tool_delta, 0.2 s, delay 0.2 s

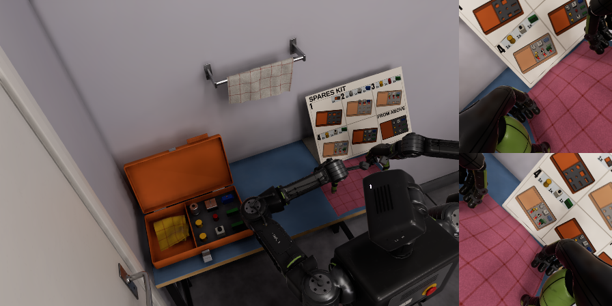R 406 1113 969, -3 100 0, -47 -2 88, 45, tips 15 17 124, 21 77 126, 4 77 125, -13 78 121, -28 80 109. L 222 1115 914, 5 100 0, 11 0 -99, 46, tips 15 -16 124, 21 -77 126, 4 -78 125, -12 -78 122, -28 -80 109. Base. Camera 1152, -10 69 71, 99 15 0

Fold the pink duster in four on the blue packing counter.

R503497519502500500499t500500500i500500500m500500500r500500500l500500500 L499499520501500500501t500500501i500500500m500500500r500500500l500500500 B500500500
